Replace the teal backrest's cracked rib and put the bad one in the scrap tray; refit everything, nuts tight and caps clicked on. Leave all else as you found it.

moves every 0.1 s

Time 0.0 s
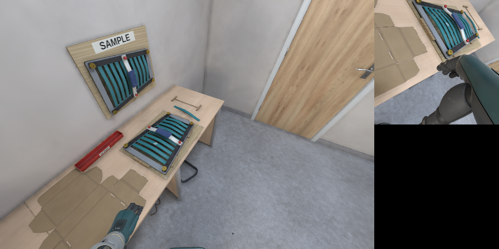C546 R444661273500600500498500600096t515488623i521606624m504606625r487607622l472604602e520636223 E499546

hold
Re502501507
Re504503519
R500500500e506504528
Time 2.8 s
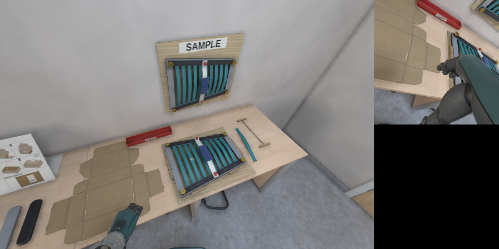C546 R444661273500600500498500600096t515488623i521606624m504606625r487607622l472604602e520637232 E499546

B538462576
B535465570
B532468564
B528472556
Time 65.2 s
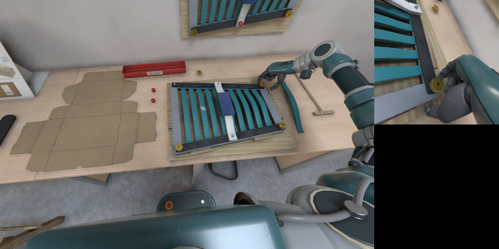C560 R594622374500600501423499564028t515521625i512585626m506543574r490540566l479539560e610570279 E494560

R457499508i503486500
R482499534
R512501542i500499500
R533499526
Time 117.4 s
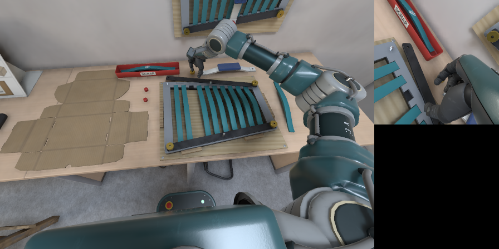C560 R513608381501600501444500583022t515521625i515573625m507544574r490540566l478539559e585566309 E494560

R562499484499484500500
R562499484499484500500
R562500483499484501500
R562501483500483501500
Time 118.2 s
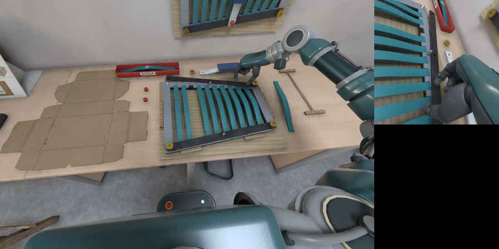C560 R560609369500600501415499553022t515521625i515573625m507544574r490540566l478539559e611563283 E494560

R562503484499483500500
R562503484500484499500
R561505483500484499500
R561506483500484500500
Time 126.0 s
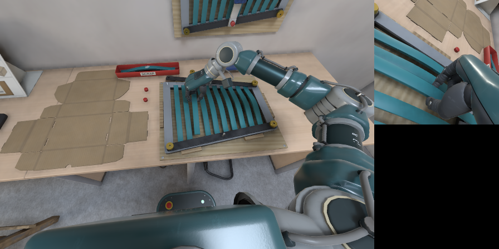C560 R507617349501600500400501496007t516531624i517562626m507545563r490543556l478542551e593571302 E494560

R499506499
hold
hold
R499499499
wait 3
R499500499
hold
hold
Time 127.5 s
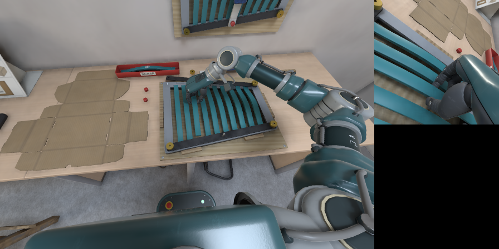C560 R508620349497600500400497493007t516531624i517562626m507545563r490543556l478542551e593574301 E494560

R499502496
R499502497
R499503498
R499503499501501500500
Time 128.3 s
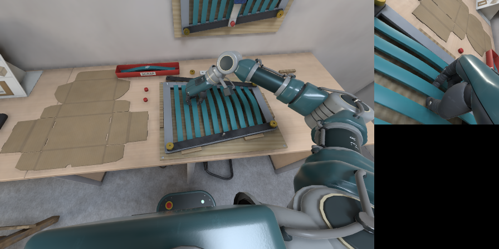C560 R508622348496600504400497492007t516531624i517562626m507545563r490543556l478542551e594575300 E494560

R501501497509496501500
R502501497511495501500
R502501497512496501500
R501501498510497501500
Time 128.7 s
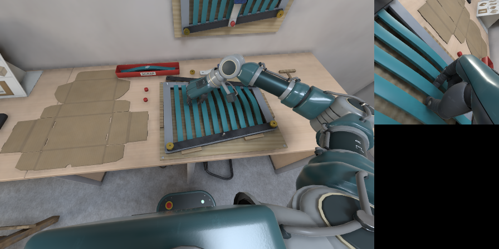C560 R508622348495599515401497486007t517532624i517563626m507545563r490543556l478542551e597575297 E494560

R500501498506498501500
R500501499
R500501499501500500500
hold
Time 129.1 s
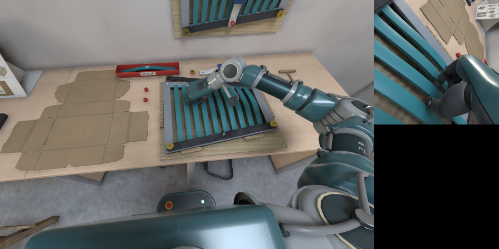C560 R508622348493597523401497484007t517532624i517563626m507545563r490543556l478542551e598575295 E494560

hold
R499500498501500499500
R499500497501499498500
R499500495
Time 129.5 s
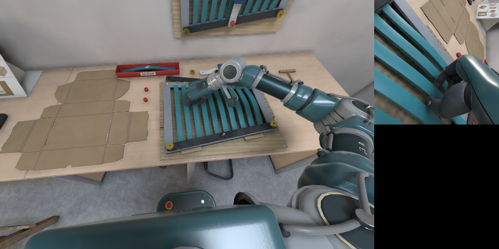C560 R508622347494597523401498484007t517532624i517563626m507545563r490543556l478542551e598575295 E494560

R500500494500500499500
R500500493500502500500
R500500494500504500500t500520493
R499500494500505500500
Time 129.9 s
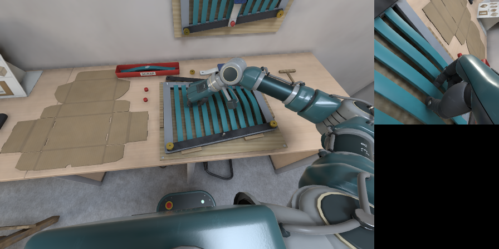C560 R508622345495597523401498486007t517532624i517563626m507545563r490543556l478542551e599575294 E494560

R499500495500505500500
hold
hold
hold
R499500499
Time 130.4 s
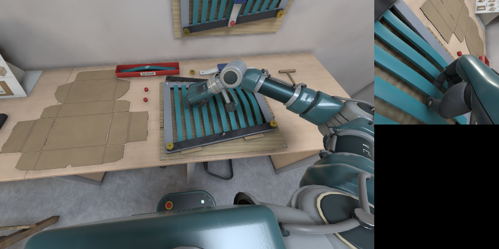C560 R508622344496597523401498490007t516532624i517562626m507545563r490543556l478542551e600575293 E494560

hold
R498500499
R497500499500499500500
R499501499500500500500
R501500500500502500500e503496499
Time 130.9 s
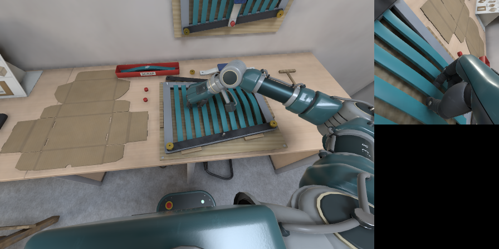C560 R508623344496597523401498490007t516531624i517562626m507545563r490543556l478542551e600575294 E494560

R501500499
R499500499501500500500t501516495i501484494
Rt500505499i500494499
R499500499500499500500t500499500i500501500
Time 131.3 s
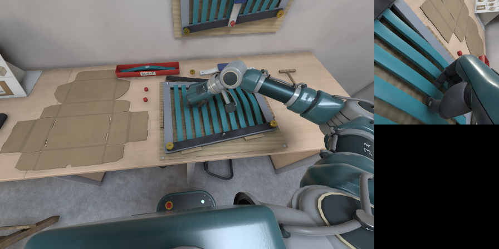C560 R508623344496597524400498491008t516531624i516563626m507545563r490543556l478542551e600574294 E494560

Rt501499500i501501500
Rt501498500i501502500
Rt500497500i500502500
Rt500496500i500503500
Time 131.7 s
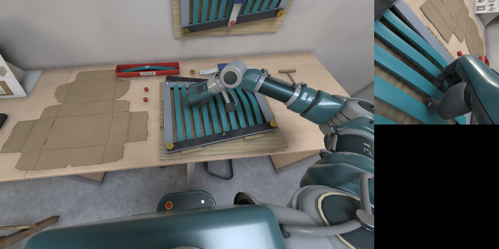C560 R508623344496597523401498490010t516530624i517564626m507545563r490543556l478542551e600574294 E494560

Rt500495500i500504500
hold
Rt500494500i500505500
Ri500506501
R499499499t500493501
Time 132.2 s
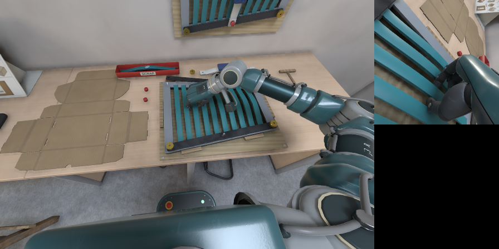C560 R508623344496597523401498490010t516530623i517564625m507545563r490543556l478542551e600574294 E494560

R499498499t500490502i500509501m500499503r500499502l500499502
R499496499t499489502i499509501m500499506r500496503l500499504
R499495499t499489502i498510501r500499505l500499503
R499496499t499489501m499500506r500499503l501499505
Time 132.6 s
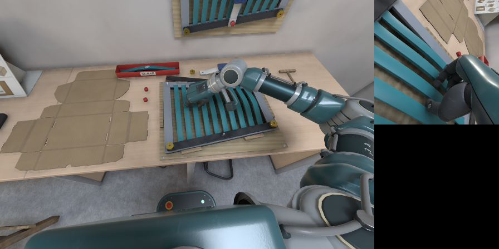C560 R508622344496597523401498490013t516527624i517567625m507544567r490540558l478540554e600573294 E494560

Ri498508500m499500506r500500506
Rt499489501i498508500m500500502l501499504
Rm500500502r500500504l500500502
R500497500t499489501i498509501m500500502l500500501
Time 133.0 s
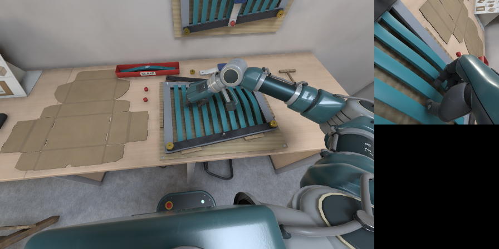C560 R508621344496597523401498490014t515526624i516567624m506543572r490540565l479539559e600573294 E494560

R500489500
R500480499t499488501
R500476498t499490501
R499478498t500503500i500495500
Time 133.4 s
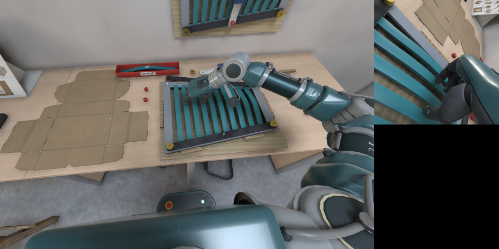C560 R508615344496597523401498490029t514516625i514576626m506543574r490540566l479539559e601571294 E494560

R498485499t501508500i501493500
Rt501508500
Rt500505500
hold
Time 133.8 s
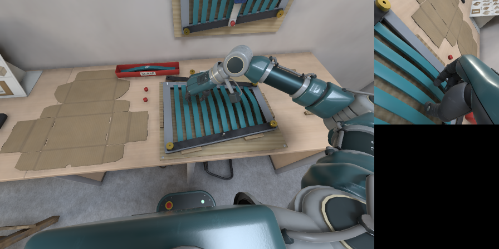C560 R508611344496597523401498490018t515523625i515570626m506543574r490540566l479539559e601570295 E494560

hold
Rt500497500i500505501
Rt500486502i499517502
Rt500473500i500528500
Rt500469498i500528497
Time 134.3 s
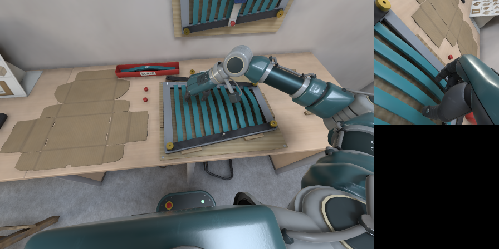C560 R508611344496597523401498490033t515515626i515582628m506543574r490540566l479539559e601570295 E494560

Rt500477496i501518496
hold
Rt500496499
hold
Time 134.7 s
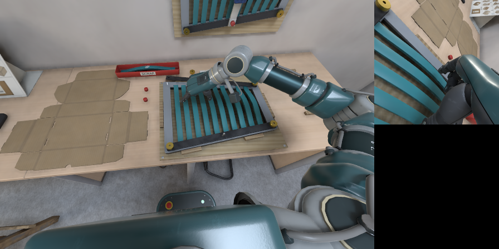C560 R508611344496597523401498490070t515488623i515602625m506543574r490540566l479539559e601570295 E494560

hold
hold
R497495508499510500500t500505501i499495500
R496492517497520500500t500510501i499489500
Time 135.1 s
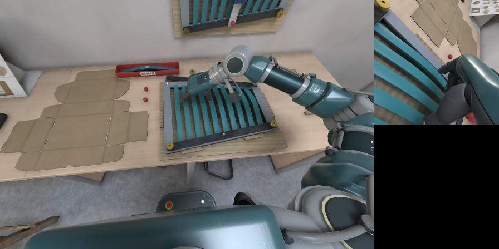C560 R508611345497597523400498494068t515489623i515600625m506543574r490540566l479539559e600570295 E494560

R494492523496525500500t500511501i500490500
R494495523495526500500t500511499i500494498
R494497523495526500500t500511494i500493490
R494498523496526500500t500512487i501489482
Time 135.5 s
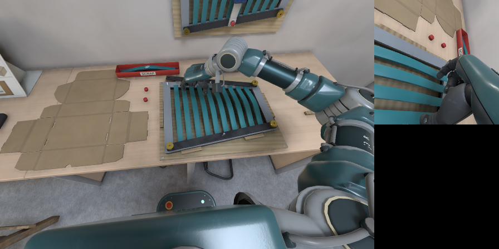C560 R506609355504599516405499530046t515505623i515587623m506543574r490540566l479539559e596569300 E494560

R494499523496526500500t501511484i501490484
R494500523496527500500t500505491i500498493
R495500523496527500500t500505494i500498498e483498514
R495501523496526500500t499502500m500500499
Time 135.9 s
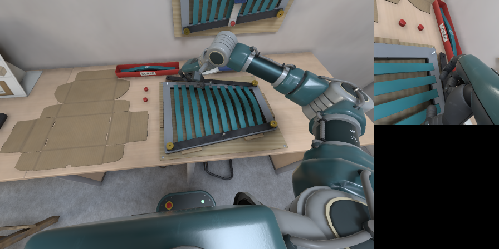C560 R505609364508599507422502563031t516515609i516578608m506543574r490540566l479539559e590570305 E494560

R495501523496526500500t500501498i500499499m500501500
R494503523496526500500t500502499i500498499m500500499
R495502523496526500500t501507498i501494499m500500498r500500498l500500498
R495503523496526500500t500501499i500499500m500499500r500500501l500499500
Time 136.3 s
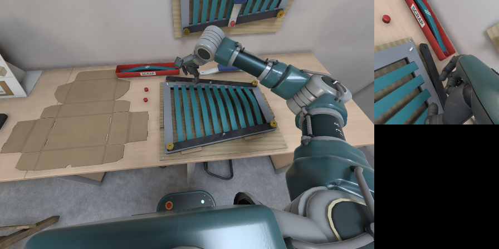C560 R503610373508600499446506584027t515518607i516576607m506544574r490540566l479539559e581570311 E494560

R495503523496526500500t501499500m500500501r500500501l500500501
R495505523496526500500
R495507523496526500500t500499500
R496509522496526500500
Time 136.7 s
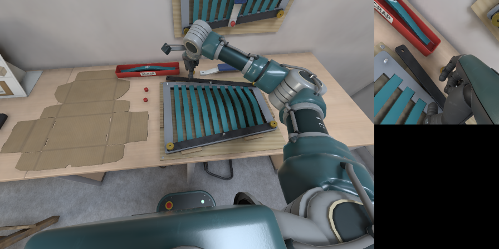C560 R502613383505599488484512598026t516518607i516575607m506544574r490540566l478539560e570571317 E494560

R496513521496524500500e469500511
R496517518497521500500e472502508
R497517511498513500500e482503504
R499514503
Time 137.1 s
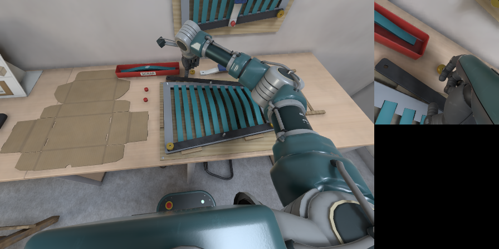C560 R500619391500598482512518598026t516518606i516575607m506544574r490540566l478539560e559571320 E494560

R500509499
R500506498
hold
hold
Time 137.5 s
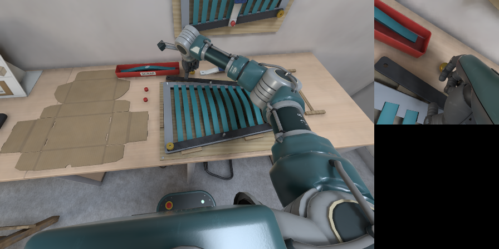C560 R500622391500598482513518598026t516518606i516575607m506544574r490540566l478539560e559572319 E494560

hold
R500508500501501499500
R501516501
R501517499500501500500
